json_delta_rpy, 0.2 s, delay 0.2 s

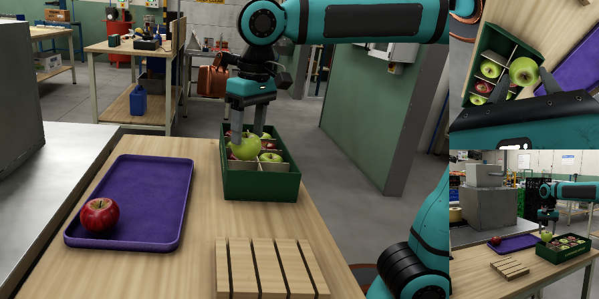R 530 13 999, 0 0 -100, 67 74 0, 61. Camera 591 675 1238, -2 -92 -39, -100 -1 8

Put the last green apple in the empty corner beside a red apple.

{"arm": {"position": {"x": 0.2, "y": 0.0, "z": -20.7}, "grip": 0.53}}
